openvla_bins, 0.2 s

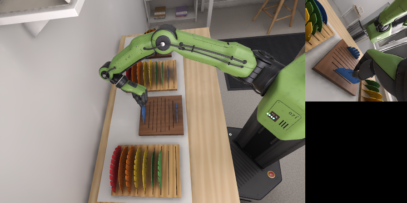R -49 14 882, 19 83 53, 96 -5 -27, 0, tips 15 42 124, 16 55 125, 6 44 67, -10 41 59. Base. Camera 843, -15 -52 -84

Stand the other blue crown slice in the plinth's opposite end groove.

128 129 130 128 128 128 0 128 128 128 128 128 128 128 128 128 128 128 128 128 128 128
